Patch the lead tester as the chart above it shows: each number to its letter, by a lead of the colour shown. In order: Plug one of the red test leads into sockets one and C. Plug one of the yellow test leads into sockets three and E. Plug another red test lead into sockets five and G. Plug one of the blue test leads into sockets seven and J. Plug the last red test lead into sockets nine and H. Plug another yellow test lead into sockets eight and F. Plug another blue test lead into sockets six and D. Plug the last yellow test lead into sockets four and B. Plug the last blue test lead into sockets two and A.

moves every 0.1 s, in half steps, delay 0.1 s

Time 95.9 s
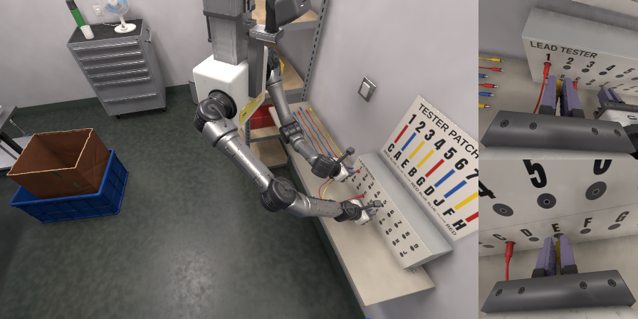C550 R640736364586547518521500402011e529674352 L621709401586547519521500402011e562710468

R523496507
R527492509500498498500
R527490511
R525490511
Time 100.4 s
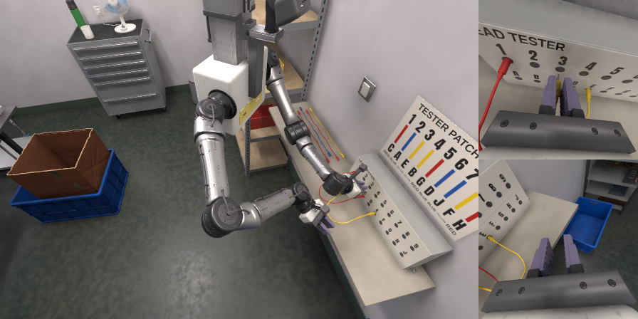C550 R578709334566547441433501426021e482657323 L632717386586547520523500403011e566697454

hold
hold
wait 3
L506500501
L514500500
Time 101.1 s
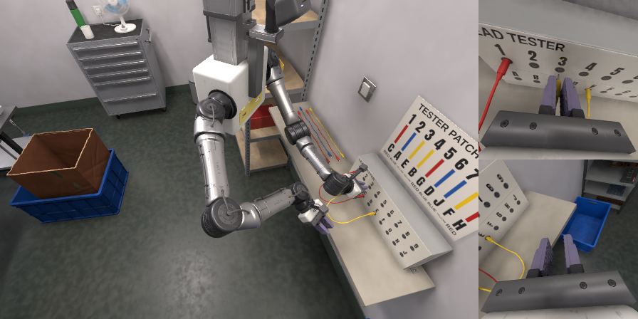C550 R578709334565547440432500427021e482657323 L632717386586547520523500403011e566697454

L518500502
L516500502
L519500504498502500500
L523498505
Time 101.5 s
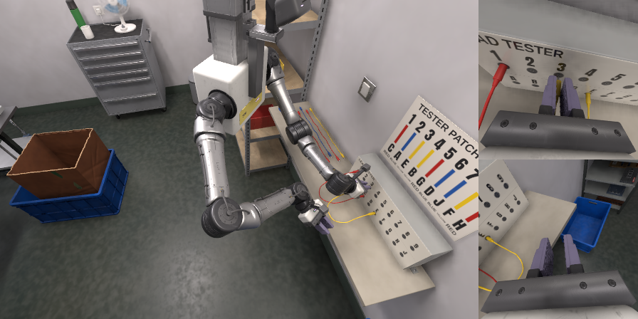C550 R578709334565547440432500427021e482657323 L635717386586547520523500403011e568696454

R502500500 L529496509
L529496511
L527496511
L521496508
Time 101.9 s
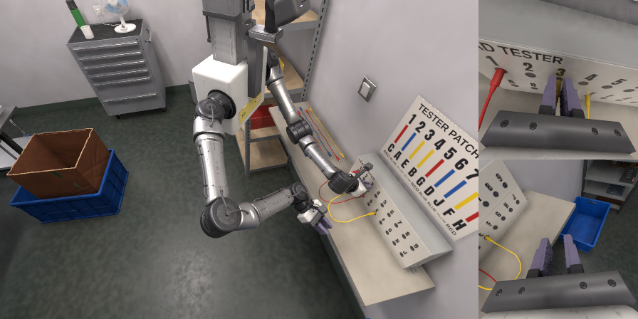C550 R577710333565547440432500427021e482657323 L637717387585548519522499402011e569696454

L513498505
L508498503
L506498503
hold
